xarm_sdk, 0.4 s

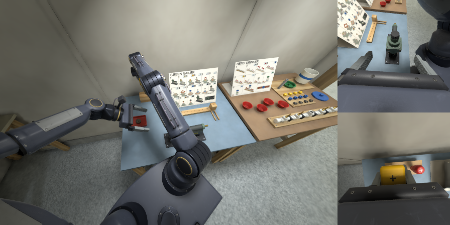R 746 -376 1036, 36 -20 -91, -48 -88 0, 42. L 347 -164 1109, -40 -71 -58, -87 49 0, 110. Base. Head -41 53. Camera 31 -49 1589, 46 -39 -80, -65 -76 0
right.set_servo_cartesian([745.6, -376.1, 1036.0, -180.0, -24.5, -29.0])
right.set_gripper_position(323)
left.set_servo_cartesian([347.1, -164.4, 1109.0, -179.9, -54.7, -119.3])
left.set_gripper_position(847)
base.move(0.0, 0.0, 0.0)
head.move(-40.5, 53.0)

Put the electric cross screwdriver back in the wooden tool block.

right.set_servo_cartesian([745.3, -375.8, 997.4, -180.0, -24.5, -29.0])
right.set_gripper_position(246)
left.set_servo_cartesian([346.9, -164.4, 1109.0, -179.8, -54.7, -119.4])
base.move(0.1, 0.0, 0.0)
